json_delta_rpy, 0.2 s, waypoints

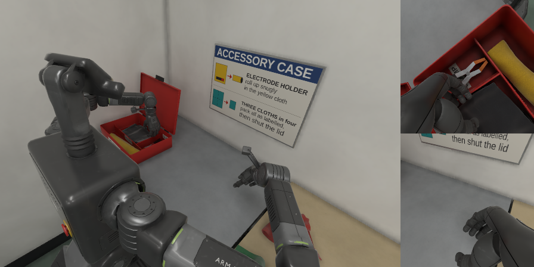R 428 -251 993, -18 52 -84, 98 12 -14, 40, tips 15 20 124, 21 74 126, 4 74 125, -13 75 122, -28 77 109. L 460 415 900, 2 62 -78, 4 78 62, 36, tips 15 -21 124, 21 -72 125, 4 -73 125, -13 -73 122, -28 -75 109. Base. Camera -89 -469 1559, 64 53 -55, 67 -74 5

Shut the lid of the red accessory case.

{"right": {"position": {"x": 0.0, "y": 0.1, "z": 0.0}, "rotation": {"roll": 0.1, "pitch": 0.0, "yaw": 0.0}, "thumb": {"thumb_x": 0.1, "thumb_y": -0.2, "thumb_z": 0.0}, "index": {"index_x": 0.0, "index_y": -0.7, "index_z": 0.0}, "middle": {"middle_x": 0.0, "middle_y": -0.4, "middle_z": -0.1}, "ring": {"ring_x": 0.0, "ring_y": 0.2, "ring_z": 0.0}, "little": {"little_x": 0.2, "little_y": -0.4, "little_z": -0.1}}, "left": {"position": {"x": -1.0, "y": -7.5, "z": 5.2}, "grip": 0.41, "thumb": {"thumb_x": 0.0, "thumb_y": 1.4, "thumb_z": 0.0}, "index": {"index_x": 0.0, "index_y": -1.3, "index_z": 0.0}, "middle": {"middle_x": 0.0, "middle_y": -1.3, "middle_z": 0.0}, "ring": {"ring_x": 0.0, "ring_y": -1.4, "ring_z": 0.0}, "little": {"little_x": 0.0, "little_y": -1.6, "little_z": 0.0}}, "base": {"forward": 0.2, "left": 0.1, "turn_left": 0.0}}
